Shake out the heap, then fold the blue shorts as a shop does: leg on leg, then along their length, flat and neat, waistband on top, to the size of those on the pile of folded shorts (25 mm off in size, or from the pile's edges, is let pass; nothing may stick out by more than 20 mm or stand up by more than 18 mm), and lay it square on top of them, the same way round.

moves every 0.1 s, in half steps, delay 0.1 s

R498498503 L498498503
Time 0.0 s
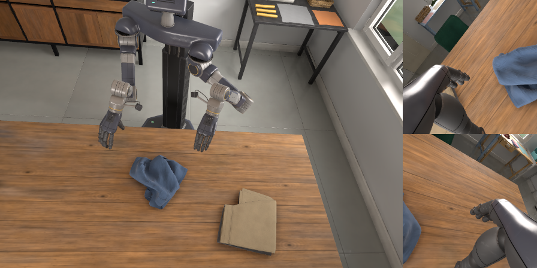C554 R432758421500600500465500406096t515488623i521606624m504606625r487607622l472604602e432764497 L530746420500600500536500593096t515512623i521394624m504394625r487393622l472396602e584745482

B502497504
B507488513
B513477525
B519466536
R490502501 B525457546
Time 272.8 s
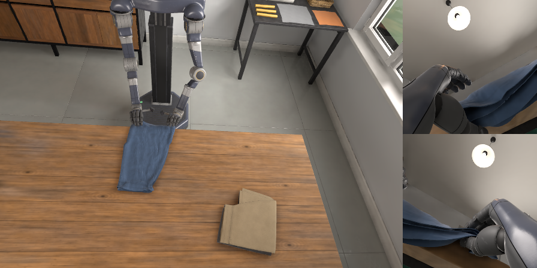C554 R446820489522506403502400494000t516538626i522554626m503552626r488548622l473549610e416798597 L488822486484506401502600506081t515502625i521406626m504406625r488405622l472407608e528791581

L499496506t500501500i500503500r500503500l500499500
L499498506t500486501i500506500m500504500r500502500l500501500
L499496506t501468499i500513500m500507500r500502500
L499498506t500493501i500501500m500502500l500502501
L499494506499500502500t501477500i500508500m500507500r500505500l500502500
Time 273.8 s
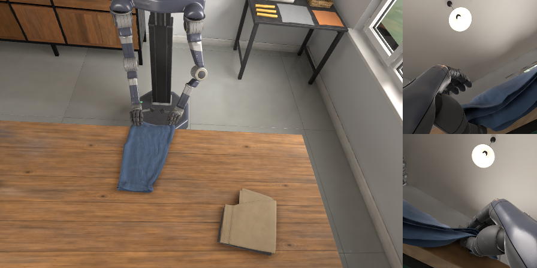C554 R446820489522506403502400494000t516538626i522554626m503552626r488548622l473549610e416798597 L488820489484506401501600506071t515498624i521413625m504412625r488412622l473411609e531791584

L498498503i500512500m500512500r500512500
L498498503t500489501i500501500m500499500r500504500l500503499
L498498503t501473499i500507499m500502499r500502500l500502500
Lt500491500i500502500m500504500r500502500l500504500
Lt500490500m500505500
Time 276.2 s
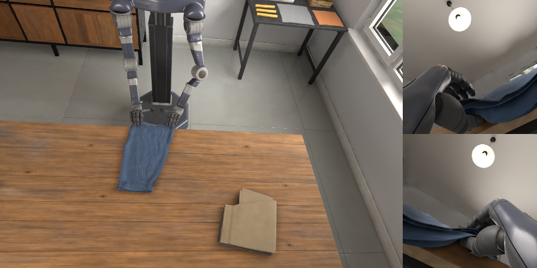C554 R446820489522506403502400494000t516538626i522554626m503552626r488548622l473549610e416798597 L488820490484507402501600507030t515478625i521434626m504433625r488433622l472431609e532792585

Lt500494500i500506500m500505500r500506500l500505500
Lt500493500i500506500m500505500r500506500l501505500
Lt500492500i500506500m500505500r500506500l501505500
Li500506500m500505500r500506500l500505500
Lt499491499i500507500m500505500r500506500l500505500
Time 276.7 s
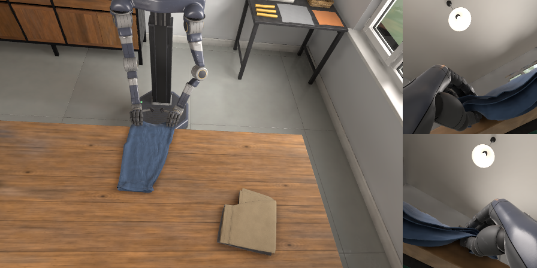C554 R446820489522506403502400494000t516538626i522554626m503552626r488548622l473549610e416798597 L488820490484507402501600507016t516473625i521443626m504440625r488442622l473439609e532792585

Lt499490499i500507499m500505500r500506500l500505500
Lt499490499i500508499m500506500r500506499l500505500
Lt500492499i500506498m500506500r500506499l500505500
Lt500490499m500506500r500505499l500505500
Lt500494498i500503499m500507499l500505500
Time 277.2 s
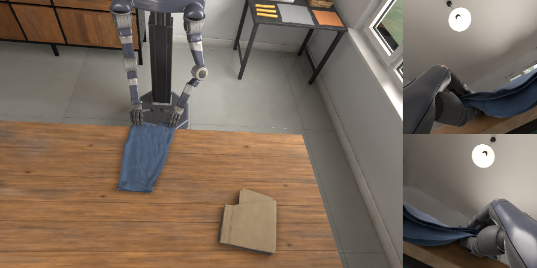C554 R446820489522506403502400494000t516538626i522554626m503552626r488548622l473549610e416798597 L488820490484507402501600506004t515468626i521450625m504448626r487449622l472447609e532792585

Lt501481494i499508497m501505497
Lt503464485i498517492m501510494
Lt506451474i496525487m502513492
Lt506451472i496526486
hold
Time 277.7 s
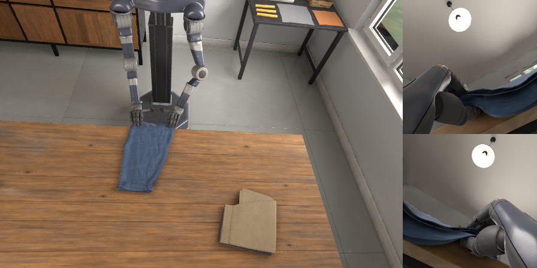C554 R446820489522506403502400494000t516538626i522554626m503552626r488548622l473549610e416798597 L488820490484506402501600506000t515465625i521450625m502449626r487450622l472451609e532792585

hold
hold
L501502498
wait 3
L501502498503500499500
hold
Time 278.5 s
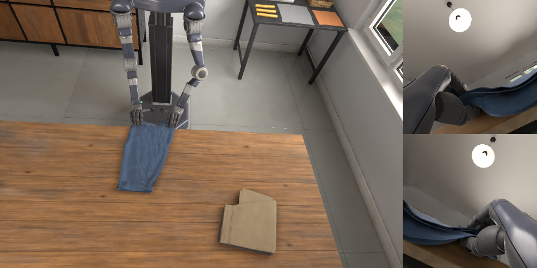C554 R446820489522506403502400494000t516538626i522554626m503552626r488548622l473549610e416798597 L488820490484506402501600506000t515465625i522450626m501449626r487450622l472451609e532792585

L503504499
hold
Lr502507496
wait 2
Lr501506497
R501504498 L502502501
R501500503504498500500 L502500504504500500500
R499494509509498501500 L501496510510500499500
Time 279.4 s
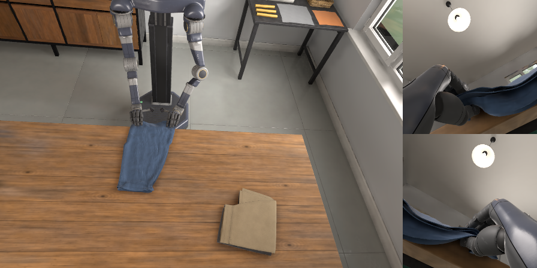C554 R446820489522506403502400494000t516538626i522554626m503552626r488548622l473549610e416798597 L488820490484507402502600507000t515465625i522450626m501449626r488451622l472451609e532792585

R500488516514498504500 L501490519514500499500
R500480523517498503500 L499480525516502500500e530510568
R499474530519498504500t505546473m502484492 L497472529517502498500t506453474i496526486
R498472531519496504500t504539479i497477489m502487493r500501500 L497470529517502498500t505460480i496522489m503511494r500502499
R497472529519496504500t502532485i498482492m501489495r499502501 L499472530517504498500t503467486i497518492m503508496r500501500
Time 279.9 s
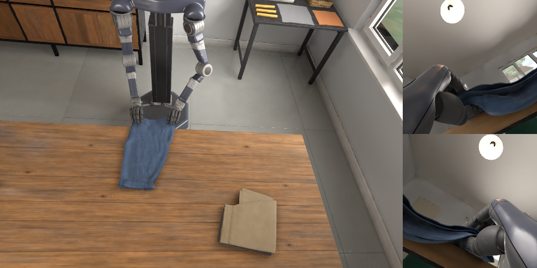C554 R446817493523520405504402481000t516538626i522554626m503551626r489543619l473549610e410799611 L488817494483520403503598519000t515464625i522450626m501450626r488454620l472451609e540794600

R498474527517498503500t501526489i498485494m502491496r499503502 L500474528517504498500t502473490i498515493
R497474529517498503500 L501474526517502498500i497515494
R499474530517498503500 L500474528518502497500m502508496
R499472530517498503500r500499500 L499474530518502497500e526488538
R497472529517498503500 L499474530517504498500e524488535
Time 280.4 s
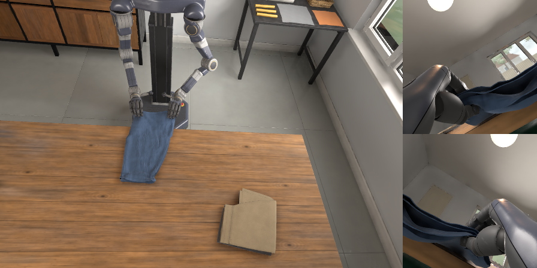C554 R446810500525537410508407464000t517539625i522555627m504550626r488546621l473549610e403797625 L488810502482536409506593536000t514464625i517448626m503450626r488454621l472451609e549791611

R497474529516496505500 L500472528517504498500e528482523
R498474527516496505500 L500474528517502498500e532478516
R498474527519498504500 L500474528519502499500e531480511
R497476529519498504500 L500474528520502498500e529480510
R497476529519498504500 L498474527518502497500e528480504
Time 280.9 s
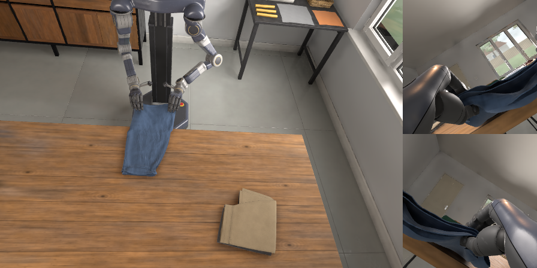C554 R445804508526552419512415449000t517539625i521555627m504550626r488544621l473549610e400795634 L487804510480552417508586551000t514464626i517448626m504450626r488454621l472451609e557786618

R497474529520498502500 L497474529520502498500e529478498
R499474530520498502500 L497476529520502498500e532474488
R499474530519498504500 L500476528520502498500e533472482
R498476527519498504500 L500476528520500498500e529476482
R498478527519498504500 L498478527520500498500
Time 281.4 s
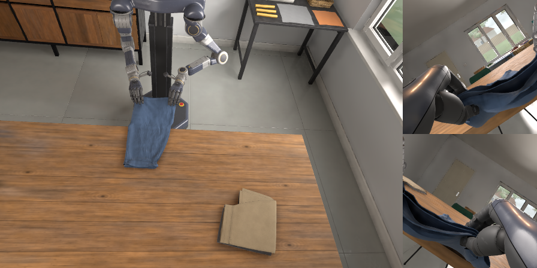C554 R445798516525567430516426435000t517539625i521555627m504550626r488544621l473549610e405792642 L487797517480567428512574566000t514464626i517448626m504450626r488454621l472451609e565780617

R499478525519498504500e531494511 L497480526517502498500
R499480522517498503500e527496506 L498482524514502499500
R499484518512500503500e512498503 L499486518513500498500
R499490513508500502500e504500500 L497490512510500499500
Re502502501 L499494506
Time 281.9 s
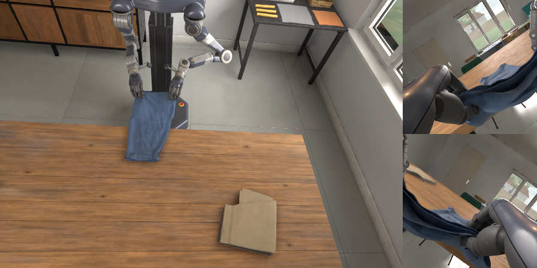C554 R445793522523578442519438424000t517539625i521555627m504550626r488544621l473549610e411791645 L487793524480577440514563577000t514464626i517448626m504450626r488454621l472451609e570775612

R498498503
hold
hold
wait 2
R500496504503500499500 L500496504503500499500
R500494507 L500494507
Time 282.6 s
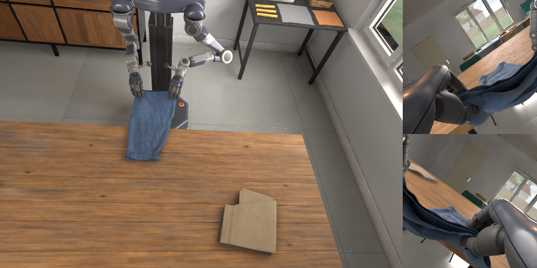C554 R445793523523579443519439423000t517539625i521555627m504550626r488544621l473549610e412791645 L487793525480579441514561578000t514464626i517448626m504450626r488454621l472451609e571774611

R499492509504500500500 L501492510504502500500
R502492513509500501500 L500492512507502500500
R502490513509498501500 L500490512510500499500
R500490512509498501500 L501490510510500499500
R501492510507500500500 L501492510507502500500
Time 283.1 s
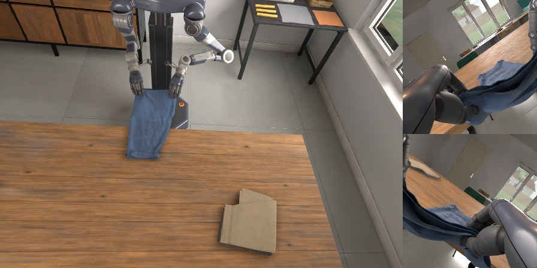C554 R445791525523582448520443420000t517539625i521555627m504550626r488544621l473549610e412791644 L487791527480582446514556581000t514464626i517448626m504450626r488454621l472451609e572772609

R500494507504500500500 L499494509
L499496506503500499500
hold
hold
hold
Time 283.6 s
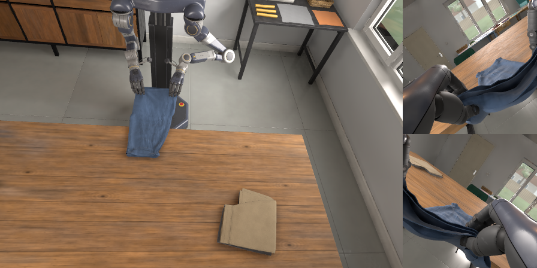C554 R446790527523584451520447418000t517539625i521555627m504550626r488544621l473549610e413792642 L488790528480585450515553584000t514464626i517448626m504450626r488454621l472451609e574771608

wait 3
B501500500
B502500500
B504500500
B505500500
B507500500
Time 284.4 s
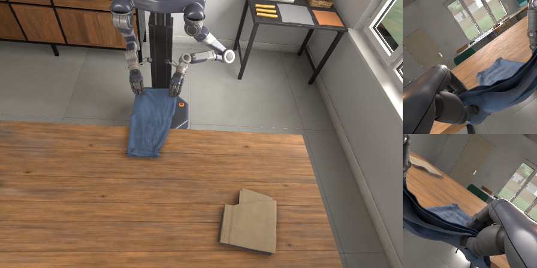C554 R446790526523584451520447418000t517539625i521555627m504550626r488544621l473549610e413792642 L488790528481584450515553584000t514464626i517448626m504450626r488454621l472451609e574771607

B508500500
B509501500
B509501500
B511500500
B512500500
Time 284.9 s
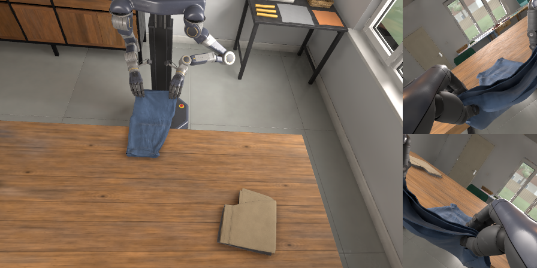C554 R446790521523584451520447418000t517539625i521555627m504550626r488544621l473549610e413792637 L488790523481585450515553584000t514464626i517448626m504450626r488454621l472451609e574771602

B513500500
B513500500
B514500500
B515501500
B515501500
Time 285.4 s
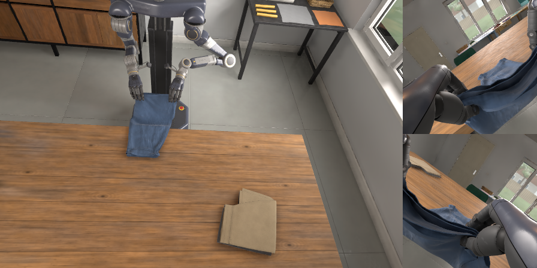C554 R446790514523584451520447418000t517539625i521555627m504550626r488544621l473549610e413792630 L488790516481585450515553584000t514464626i517448626m504450626r488454621l472451609e574771595

B516500500
B516500500
B517500500
B517501500
B517501501
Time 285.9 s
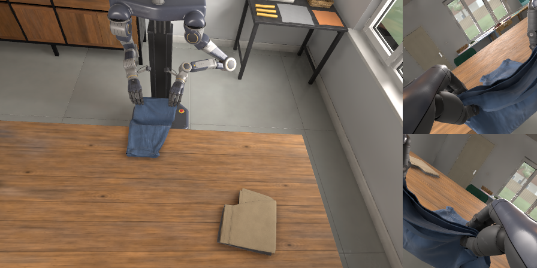C554 R447790505523584451520447418000t517539625i521555627m504550626r488544621l473549610e414792621 L489790507481585450515553584000t514464626i517448626m504450626r488454621l472451609e575771586

B516500501
B516500500
B516500500
B516500500
B515500500
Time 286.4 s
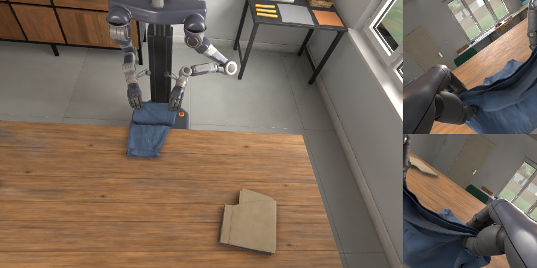C554 R447790496523584451520447418000t517539625i521555627m504550626r488544621l473549610e414792612 L489790498481584450515553584000t514464626i517448626m504450626r488454621l472451609e575771578

B515501500
B514501500
B513500500
B513500500
B512500500
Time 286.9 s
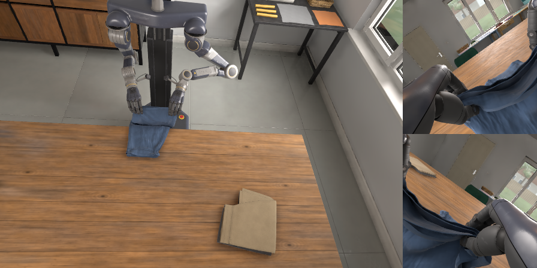C554 R448790488523584451520447418000t517539625i521555627m504550626r488544621l473549610e415792604 L490790490481585450515553584000t514464626i517448626m504450626r488454621l472451609e576771570

B511500500
B509500500
B508501500
B507500500
B506500500
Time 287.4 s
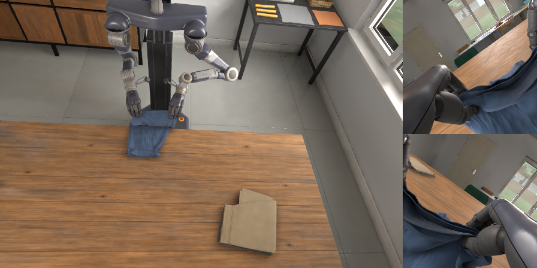C554 R448790483523584451520447418000t517539625i521555627m504550626r488544621l473549610e415792599 L490790484481585450515553584000t514464626i517448626m504450626r488454621l472451609e576771564

B505500500
B504500500
hold
hold
hold
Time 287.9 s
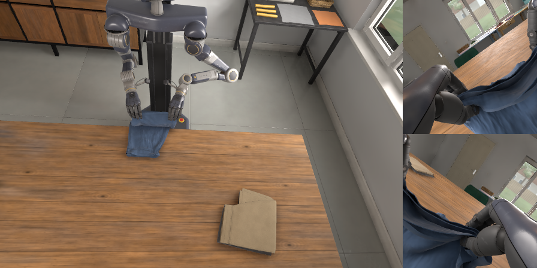C554 R448790480523584451520447418000t517539625i521555627m504550626r488544621l473549610e415792596 L490790482481585450515553584000t514464626i517448626m504450626r488454621l472451609e576771562

R501500498504500500500 L498500499504500500500
R500500493509500501500 L500500493509498501500
R499502486515502502500 L501502487514498499500
R500502484521502500500 L502502485521498500500
R501504482525502501500 L501504482523498500500
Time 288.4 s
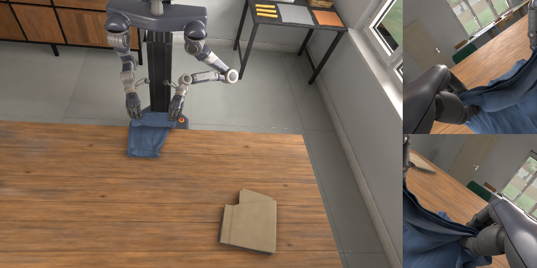C554 R448791479522587457520452414000t517539625i521555627m504550626r488544621l473549610e415794590 L490791481481588456514547587000t514464626i517448626m504450626r488454621l472451609e576770558

R502506480527502502500 L501506482525498501500
R502508480527502502500t501527488i498483493 L501508482525496501500
R502508480527502502500 L501508482527496502500
R502508480527502502500t501525490i499484494 L500508484528498500500
R501510482527502502500 L500510484525498501500
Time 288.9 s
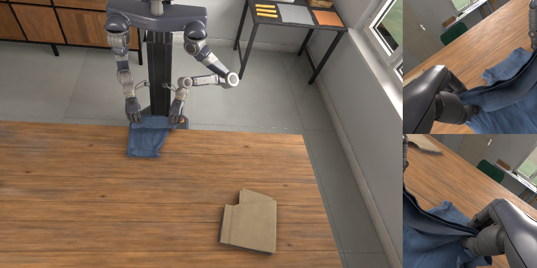C554 R449793474521596479519475405000t516539625i520555627m504550626r488544621l473549610e410799566 L491793476481596478512525596000t514464626i517448626m504450626r488454621l472451609e575767544

R501512482527502502500 L503512483525496501500e494480458
R502514480527502502500 L503514483527494502500e493480459
R502516480525504501500 L503516483527492502500e489486463
R502520480525504501500 L503520483527492502500e487492470
R501522482527504502500 L502522485526494503500e487490470
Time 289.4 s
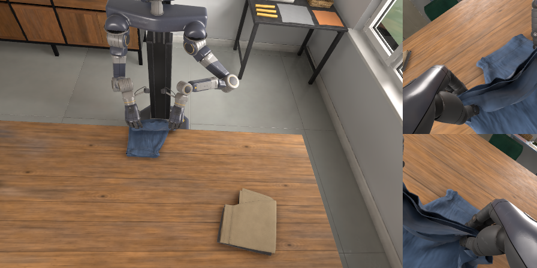C554 R450797469519598503516500401000t518539626i523554627m504549626r488544621l473549610e407797546 L492797472481598502507499600000t514464626i517448626m504450626r488454621l472451609e573762533

R501522482525504501500 L502522485524494502500
R502522485525504501500 L501522487524494502500
R500524488526504499500 L502524489526494503500
R500526488524506498500 L502526489524492502500
R501526491523506500500 L502526492524490502500
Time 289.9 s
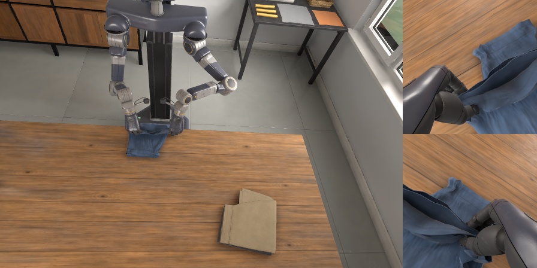C554 R450804465520594527513525404000t517539626i523554627m504549626r488544621l473549610e406793533 L492804468477594525502475597000t515464626i517448626m504450626r488454621l472451609e569761526

R500526493521506500500 L501526494521490503500
R499524495519506499500 L501524494519490504500
R499520497514504499500 L502520497514492504500
R501512498510502499500 L500514500509496501500
R500506500504502500500 L500506500504498500500
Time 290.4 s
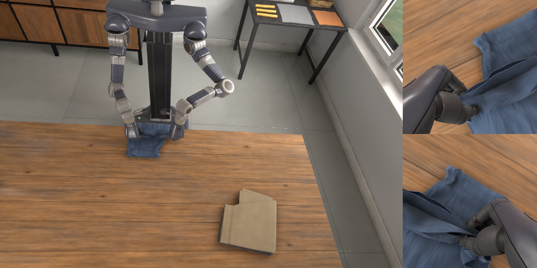C554 R450811463522587544508543410000t517539626i523554627m504549626r488544621l473549610e407790528 L492811467472587540495457590000t515464626i517448626m504450626r488454621l472451609e565762523

hold
R498500503500500500500
hold
R499498502
hold
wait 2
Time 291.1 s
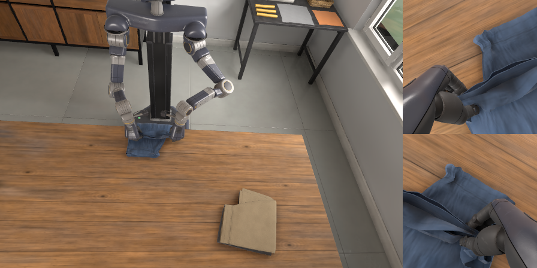C554 R450811463522586546507545411000t517539626i523554627m504549626r488544621l473549610e407790527 L492811466471586542494455589000t515464626i517448626m504450626r488454621l472451609e564762522

R499500502497500501500t500522491i497488495m500495497r500502500l499502500 L499500502498500499500t503476491i503515494m501505497r500499500l500498500
R500500500496500500500t499508496i498498498m500505499r499511501l498509501 L499500502496502500500t501489496i504503498m500496499r499491501l499493501
R502500501493500500500t498492498i499510499m500513500r499517502l499516500 L499498502492502498500t500505498i502488500m500485499r499483501l499483501
R503500499490500501500t498486499i499513499m501517500r500517501l500518500 L500498500490502497500t499511499i501484500m500488499r499479501l500481500e503494502
R501500498490500501500t498484500i499514499m501517500r501510500l501511499 L501500498490502497500t499514499i501483499m500485499r501486500
R501498498487500502500t499490500i499508499m500509499r501510499l501507499 L501500498488502497500t500509500i501491499m500492500r501492500
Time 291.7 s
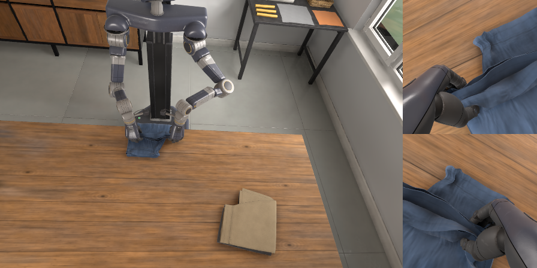C554 R451812463522588541507541409012t516534624i522561626m504560626r487559622l472562610e407791529 L492812466473589538495459591012t515467624i520439626m504439625r487439622l471437610e565762523

R501500498487500502500t500497500i500502500l501504499 L498500499488502497500t500503500i500498499l501497500
R502500497487500502500t500498500i500501500m500502500r500507500l500506500 L499498497488500497500t500502500i500499500m500497500r500497500l501496500
R502498497487500499500t500490500i500510500m500510500r500512500l500512500 L499500497488500497500t500510500i500491500m500490500r500489500l500489500
R499500497487500499500t500487500i500513500m500513500r500513500l501511500 L499500497488502497500t500513500i500487500m500487500r500488500l500486500
R499500497487500502500r500511500l501508500 L499500497486502496500r500489500
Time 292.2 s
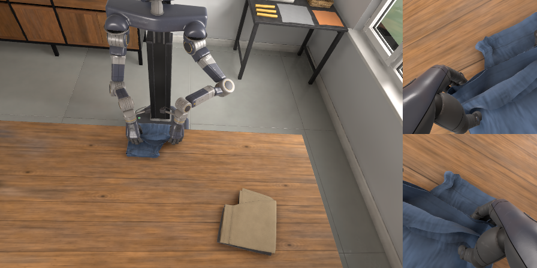C554 R451812461521593531507530405034t515522624i521571625m504572625r488572621l472574609e407792533 L493812465476593528495470595034t515477624i521428625m504428625r488428622l473426610e566763525

R501500498487500502500m500505500l500505500 L499500497486502496500i500495500
R501498498487500499500l499504500 L499500497488502497500
R499500497486500501500 L498500496488502497500
R499500497487500502500 L498500496488500497500
R499500495487500502500 L498500496488500497500e504502505
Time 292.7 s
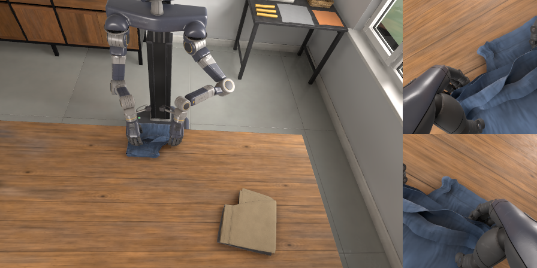C554 R451812459520596519507518402056t515512624i521582625m504582625r488582621l472584609e407794538 L493813463479596517496482598055t515489624i521418625m504418625r488417622l472415610e567765527

R499500495488500500500 L499502495488502497500
R500500496487500499500 L500500493488502497500
R500498496486500501500 L499500495487500499500
R499498495487500502500 L499500495487500499500
R500498493488500500500 L498500492486500496500
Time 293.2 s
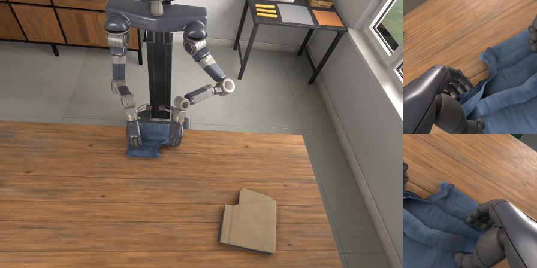C554 R451813457519598507507506400056t515511624i521582625m504582625r488582621l472585609e408796542 L493813460480598505497494600056t515489624i521418625m504418625r488417622l472415610e567766529

R499500490487500499500 L497500489486500496500
R497500489487500499500 L495502488487500499500
R497498489486500501500 L496502486487500499500
R499498490486500501500 L496500486488500497500
R500498488488500500500 L496498486488500497500
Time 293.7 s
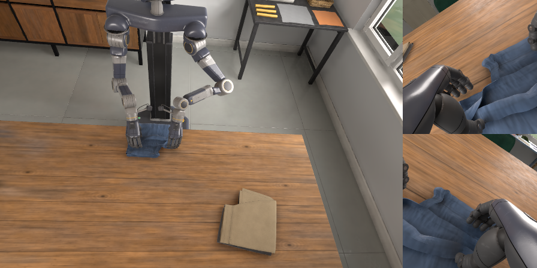C554 R451812453518598495507493400056t515511624i521582625m504582625r488582621l472585609e408797546 L492814456482598492497507600056t515489624i521418625m504418625r488417622l472415610e566769531

R499498486491500499500 L496500486491500499500
R497500485494500499500 L497500485494500499500e498496492
R497500485496500500500 L498498483496500500500
R497500485 L498498483
R500498484 L497498485
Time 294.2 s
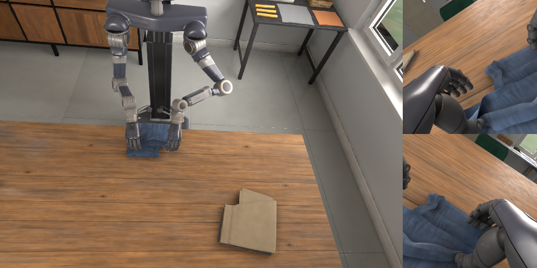C554 R451812449518597487507486401056t515511624i521582625m504582625r488582621l472585609e408797546 L491814451483597485497515599056t515489624i521418625m504418625r488417622l472415610e565770530

R500498484498500499500 L498498483498500499500
R498498483 L497498482
R497498482497500501500 L497498482497500501500
R498498483 L498498480
R498498483 L499498481498500499500
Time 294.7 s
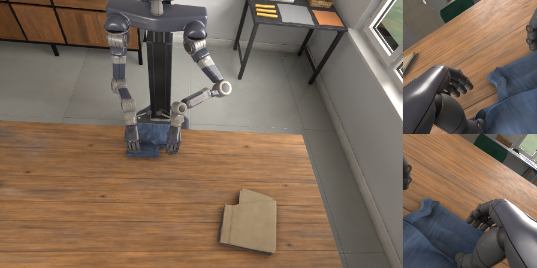C554 R451812444518597486507485401056t515511624i521582625m504582625r488582621l472585609e407796542 L491813446483597484497516599056t515489624i521418625m504418625r488417622l472415610e563769527

R498500483498500499500 L498498483498500499500
R499500486 L499498486
R499500490 L500498488497500501500
R500498493497500501500 L498498492
L499500497
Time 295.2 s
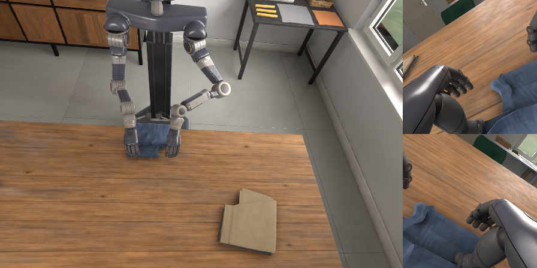C554 R451813439519597485507484402056t515511624i521582625m504582625r488582621l472585609e407795539 L491813441483597483497517598056t515489624i521418625m504418625r488417622l473415610e561768525

hold
R499498502
L499498502
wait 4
R498488503 L499488502498500499500e502490492
R499474506497502501500 L500474504
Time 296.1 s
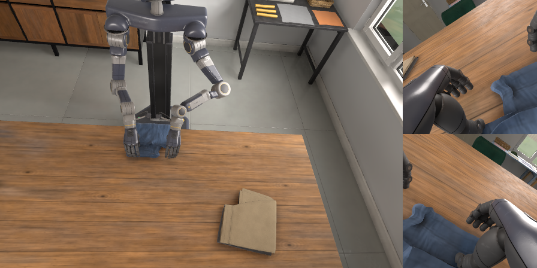C554 R450812438518597484507483402056t515511624i521582625m504582625r488582621l472585609e407795539 L490813440483597482497517598056t515489624i521418625m504418625r488417622l472415610e561768525

R498462508496502502500 L499460509498500496500
R496454511496500502500 L500452512496498495500
R492454518496500502500e492498493 L499454518496498495500
R489460526498502503500 L502458524499498495500
R486464536498502503500 L502460536e513484501
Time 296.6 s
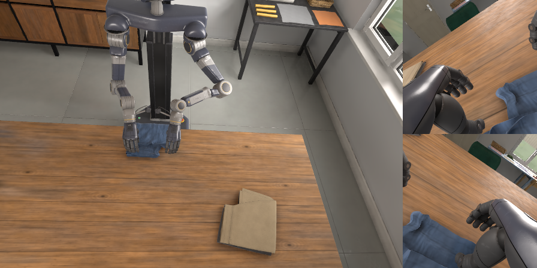C554 R449803441516597481507480402056t515511624i521582625m504582625r488582621l472585609e407795538 L491803443486597479497520598056t515489624i521418625m504418625r488417622l472415610e563765523

R486468548498500503500 L503464548499500497500e517488507
R485472558 L502472557499500497500e515496513
R485478563501500503500 L502476561500500496500
R485484563501502503500 L502482561
R486490561501502503500 L501488558501498498500
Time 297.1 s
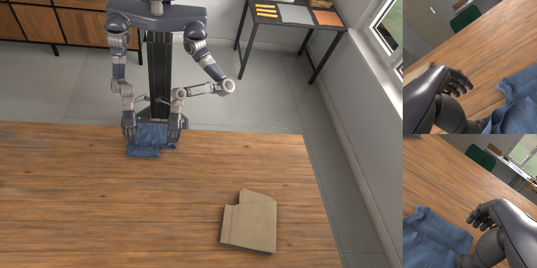C554 R446794454513597480506479402056t515511624i521582625m504582625r488582621l472585609e407797545 L492795456490597479497521598056t515489624i521418625m504418625r488417622l472415610e567763526

R489494559501502503500 L498494559501494498500e502508513
R489494559 L498496559501494498500e499506509
R491496560501502503500 L498496559501494498500e497510510
R493496561 L496496560501494498500e495512509
R493496556502502501500 L495496557501494498500e493512505
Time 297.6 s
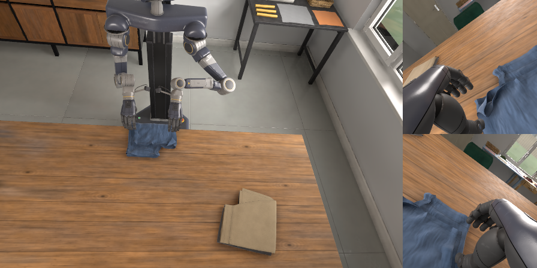C554 R442793470511597480505479402056t515511624i521582625m504582625r488582621l472585609e409799559 L492793472492597478493521597056t515489624i521418625m504418625r488417622l473415610e568766531

R494498550 L496498551501494498500e492512502
R496500539500502500500 L495500541501496498500
R497500529 L497500529
R498500515 L498498515500498500500
R499498506 L499500506
